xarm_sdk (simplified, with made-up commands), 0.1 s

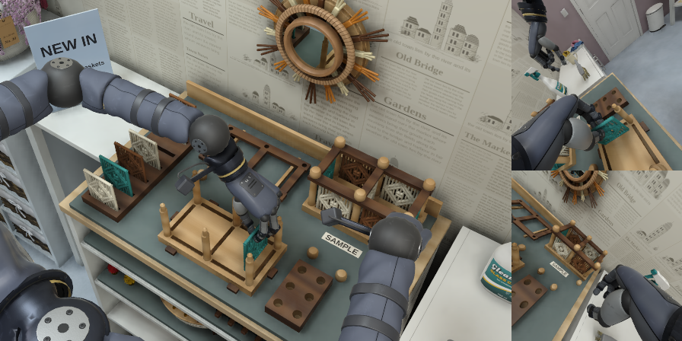R 568 -396 1017, 1 0 -100, 96 26 1, 9, tips 15 30 124, 15 64 125, 6 44 74, -10 40 66, -21 39 59. L 494 -158 937, 1 -4 -100, -15 99 -4, 3, tips 15 -38 124, 24 -56 125, 6 -56 125, -10 -42 56, -22 -42 51. Base. Camera -23 -618 1931, 48 43 -76, 68 -74 1
right.set_servo_cartesian([567.6, -396.5, 1017.4, 179.5, 0.0, 105.3])
right.set_gripper_position(82)
right.move_thumb(14.9, 29.6, 123.9)
right.move_index(15.2, 64.1, 125.3)
right.move_middle(6.4, 43.6, 74.1)
right.move_ring(-9.7, 40.0, 65.7)
right.move_little(-21.4, 38.8, 59.3)
left.set_servo_cartesian([494.0, -158.4, 937.2, -177.8, 0.2, -171.3])
left.set_gripper_position(29)
left.move_thumb(15.0, -37.9, 124.3)
left.move_index(23.8, -56.2, 125.2)
left.move_middle(5.6, -56.3, 125.1)
left.move_ring(-10.3, -42.0, 56.1)
left.move_little(-21.9, -41.8, 50.8)
base.move(0.0, 0.0, 0.0)

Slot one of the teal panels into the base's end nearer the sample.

right.set_servo_cartesian([567.5, -396.5, 1017.3, 179.5, 0.0, 105.3])
right.set_gripper_position(83)
right.move_thumb(15.2, 29.9, 124.0)
right.move_index(15.2, 63.2, 125.2)
right.move_middle(6.4, 43.3, 73.9)
right.move_ring(-9.8, 40.0, 65.5)
right.move_little(-20.9, 38.9, 59.1)
left.set_servo_cartesian([494.9, -161.1, 937.3, -178.0, -0.1, -171.3])
left.set_gripper_position(0)
left.move_thumb(16.1, -50.2, 120.0)
left.move_index(22.2, -49.6, 122.6)
left.move_middle(5.7, -50.2, 122.5)
left.move_ring(-10.6, -42.2, 56.0)
left.move_little(-21.4, -41.4, 51.1)
